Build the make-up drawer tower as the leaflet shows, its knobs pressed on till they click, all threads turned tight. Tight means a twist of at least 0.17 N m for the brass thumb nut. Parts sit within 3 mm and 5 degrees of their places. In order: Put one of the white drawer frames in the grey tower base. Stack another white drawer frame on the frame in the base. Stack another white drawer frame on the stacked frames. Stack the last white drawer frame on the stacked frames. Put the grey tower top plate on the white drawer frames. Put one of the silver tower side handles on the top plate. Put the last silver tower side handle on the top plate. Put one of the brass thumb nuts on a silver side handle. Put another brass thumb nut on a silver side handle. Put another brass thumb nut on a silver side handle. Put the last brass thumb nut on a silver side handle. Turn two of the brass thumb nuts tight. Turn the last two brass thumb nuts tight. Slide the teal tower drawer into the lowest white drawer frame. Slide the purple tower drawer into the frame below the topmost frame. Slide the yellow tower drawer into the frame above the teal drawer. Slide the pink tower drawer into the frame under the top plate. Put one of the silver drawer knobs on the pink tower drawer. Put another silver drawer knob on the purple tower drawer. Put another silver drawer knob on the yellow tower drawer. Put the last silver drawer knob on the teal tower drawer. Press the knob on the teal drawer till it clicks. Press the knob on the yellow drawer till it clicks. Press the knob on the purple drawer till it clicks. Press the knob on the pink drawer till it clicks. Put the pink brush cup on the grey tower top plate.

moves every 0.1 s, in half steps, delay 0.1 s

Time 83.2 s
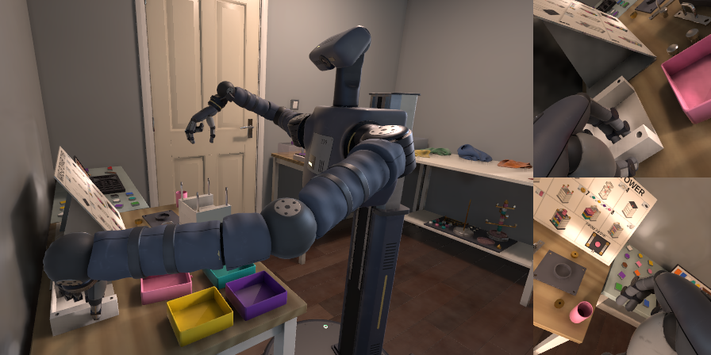C516 R438544542500600500410500456060t515510624i524584625m506584625r490540566l479539560e520522599 L419604373492599512554514417015t515470625i524440626m507440627r490460566l479461559e510551357

Lt502482494i498507497m499508496r500500497l500500497
Lt502475491i498510496m499511495
Lm499511495r500500497l501499497
Lr500500497l501499498
Lt502478492l501499498
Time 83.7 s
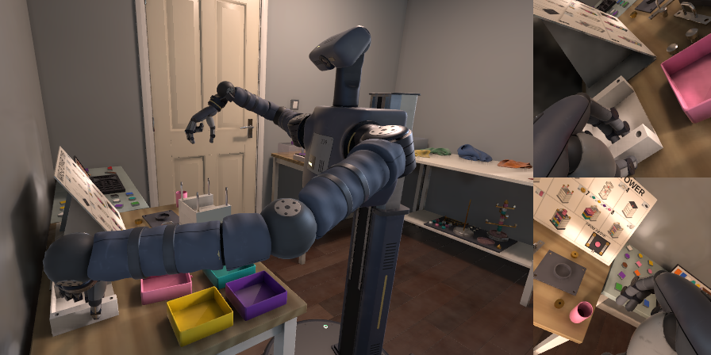C516 R438544542500600500410500456060t515510624i524584625m506584625r490540566l479539560e520522599 L419604372493599512554514417013t515468624i524440625m506440625r490460562l479460556e510551357

Lr500500497l500500498
hold
L500494500r500500497l500500498
L500484500
L502464501e506480487
L505444504r499499498l500499498e515472478
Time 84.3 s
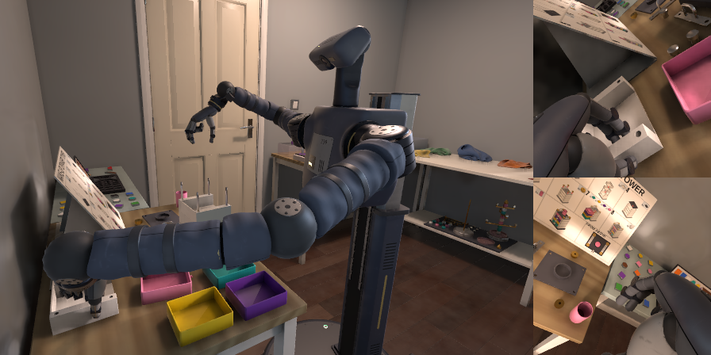C516 R438544542500600500410500456060t515510624i524584625m506584625r490540566l479539560e520522599 L419603373493599512554514417013t515468624i524440625m506440625r491460558l479459553e510551356

L517430514e525470466
L536428526500498500500
L551428536i498511496r500498499
L560430543
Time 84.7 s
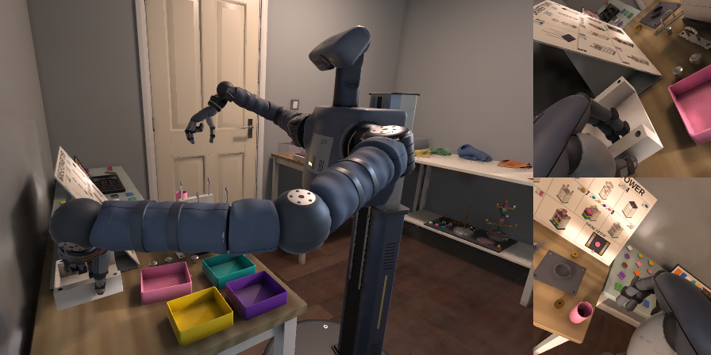C516 R438544542500600500410500456060t515510624i524584625m506584625r490540566l479539560e520522599 L423590375492599511554513417013t515468624i524440625m506440625r490459556l478459551e515545349

L564430548
L565432550503498500500
L565430550
L565430550e538466474
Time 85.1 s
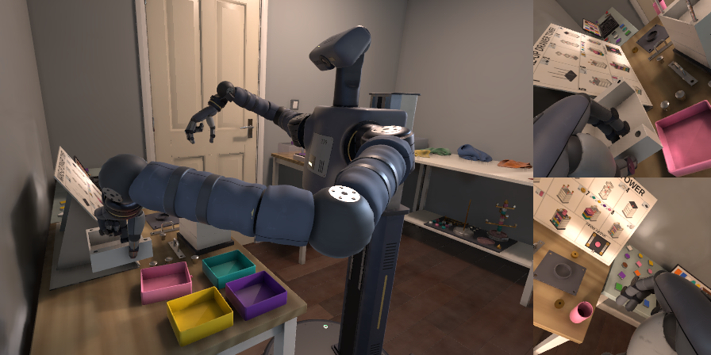C516 R438544542500600500410500456060t515510624i524584625m506584625r490540566l479539560e520522599 L436575385492599511555514418013t515468624i524440625m506440625r490457556l478458551e527540340

L564432551500500500500
L561436552500498500500
L556442558
L550450566501498498500
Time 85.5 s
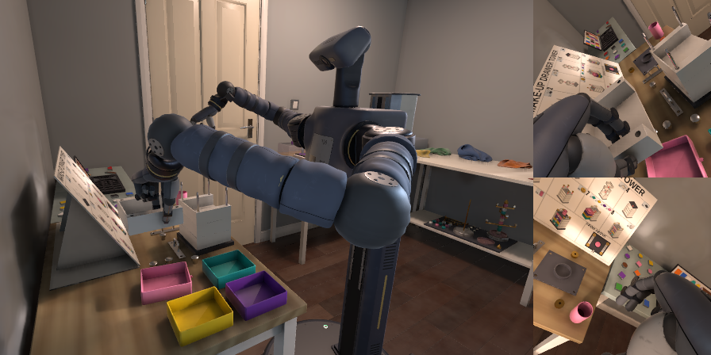C516 R438544542500600500410500456060t515510624i524584625m506584625r490540566l479539560e520522599 L450561396492599511556514418013t515468624i524440625m506440625r490457556l478458551e534534335

L544462573
L538474584
L532484592500498500500e472480513
L525492597e458480520
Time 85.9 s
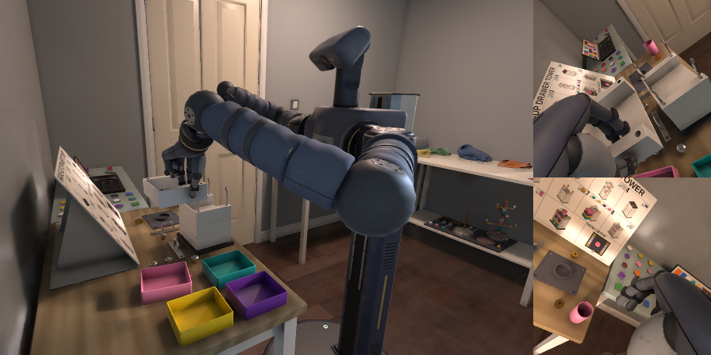C516 R438544542500600500410500456060t515510624i524584625m506584625r490540566l479539560e520522599 L460553411492599511557514419013t515468624i524440625m506440625r490457556l478458551e533530336

L521496602503498500500e448484530
L520500606503498500500e443480536
Re498506499 L520500603e439480541
L520500600500498500500
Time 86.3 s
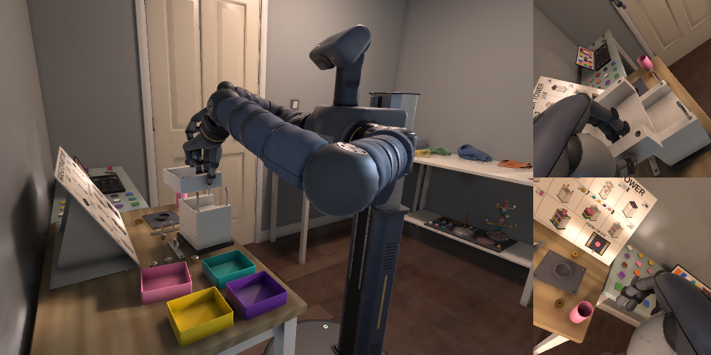C516 R438544542500600500410500456060t515510624i524584625m506584625r490540566l479539560e520522599 L465552432492599511558514420013t515468624i524440625m506440625r490457556l478458551e523526341

L516506579
L511520544
L503520515
L502512501
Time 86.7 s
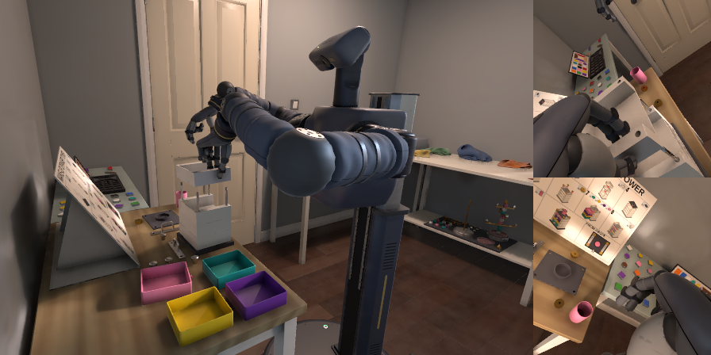C516 R438544542500600500410500456060t515510624i524584625m506584625r490540566l479539560e520522599 L468554449492599511559513421013t515468624i524440625m506440625r490457556l478458551e513524350

hold
hold
hold
L500500500500500503500
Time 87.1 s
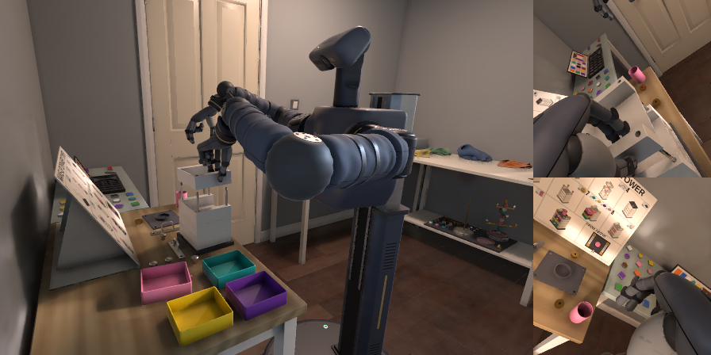C516 R438544542500600500410500456060t515510624i524584625m506584625r490540566l479539560e520522599 L468555449492599511559514421013t515468624i524440625m506440625r490457556l478458551e513525350

L501502498502498504500
L501506498503498505500
L503508500505500507500
L503512500505500507500
